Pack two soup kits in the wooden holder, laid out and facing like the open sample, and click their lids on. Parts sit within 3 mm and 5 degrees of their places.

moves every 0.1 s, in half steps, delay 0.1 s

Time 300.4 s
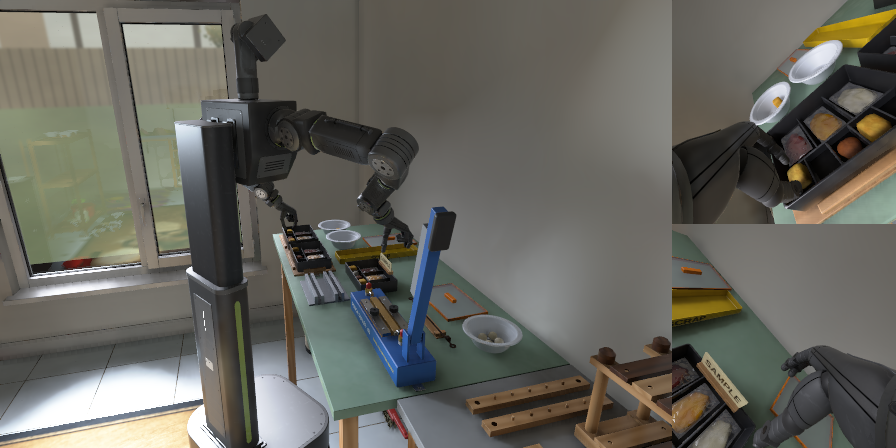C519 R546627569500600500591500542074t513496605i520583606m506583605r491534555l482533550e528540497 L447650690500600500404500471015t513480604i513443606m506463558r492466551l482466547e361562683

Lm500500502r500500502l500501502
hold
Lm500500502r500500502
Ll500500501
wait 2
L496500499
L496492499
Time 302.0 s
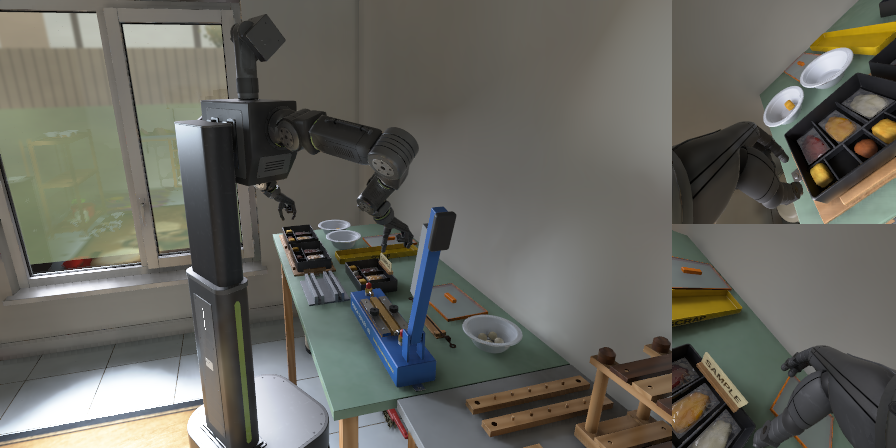C519 R546627569500600500591500542074t513496605i520583606m506583605r491534555l482533550e528540497 L445641695500600500404500471017t513482604i513440606m506463562r492466555l482467550e358555685

hold
hold
hold
hold
hold
L498504499
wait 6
L496504499502498501500t500505500i500495500
L496506494502494501500t500511500i500489500
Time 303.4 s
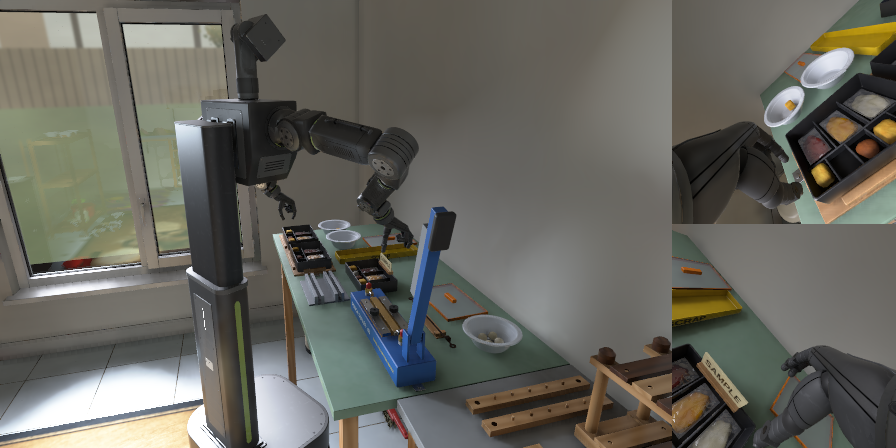C519 R546627569500600500591500542074t513496605i520583606m506583605r491534555l482533550e528540497 L445641695500600500404500471017t513482604i513440606m506463562r492466555l482467550e358554685

L494508492502492501500t500515500i500484500
L494510487500490500500t500512500
L492512485500488500500
L493512483500486500500
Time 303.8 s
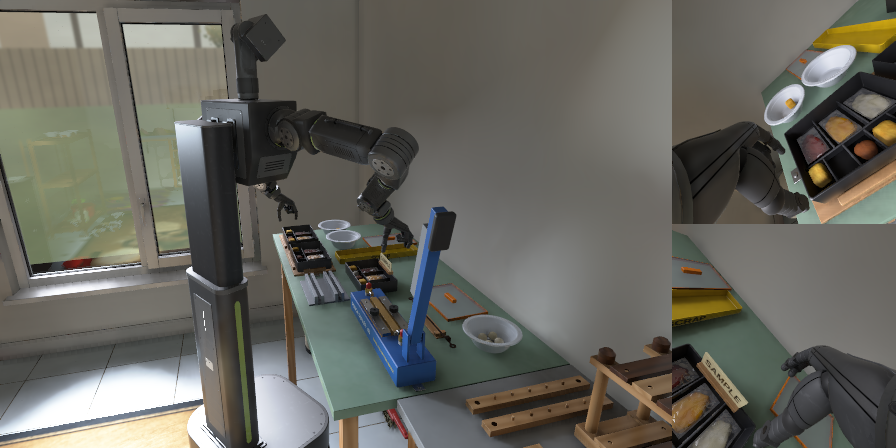C519 R546627569500600500591500542074t513496605i520583606m506583605r491534555l482533550e528540497 L445641694500600500405500467039t513496605i513424606m506463562r492466555l482467550e358555684

L492514480501484498500
L492514478501482498500t500501500
L491516476501480498500
L492518474500478500500
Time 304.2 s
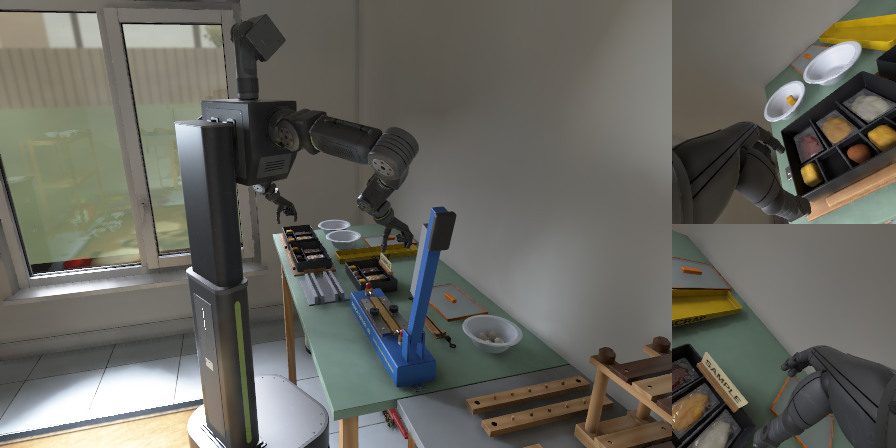C519 R546627569500600500591500542074t513496605i520583606m506583605r491534555l482533550e528540497 L444643691500600500409500459042t513498604i513424606m506463562r492466555l482467550e357558683

L491522476500480500500e518530497
L492526478500482500500
L492532485503486499500
L495536490
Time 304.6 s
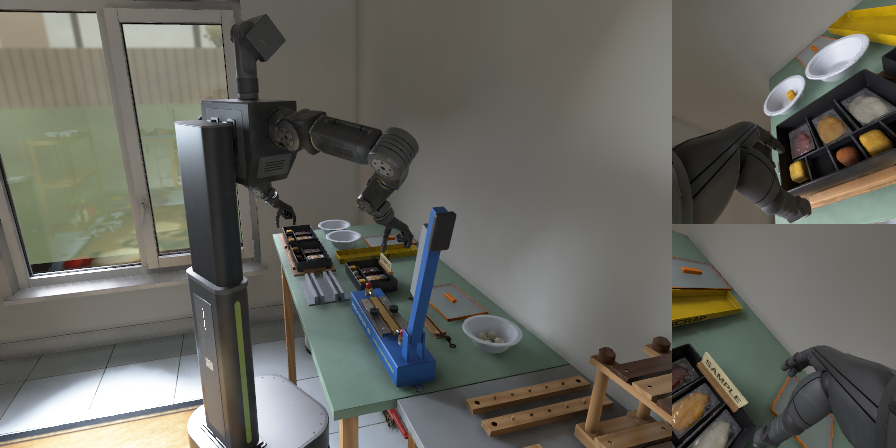C519 R546627569500600500591500542074t513496605i520583606m506583605r491534555l482533550e528540497 L443646687500600500414500450042t513498604i513424606m506463562r492466555l482467550e357561682

L496536494
L496530499500498500500
L496524499
L496518501
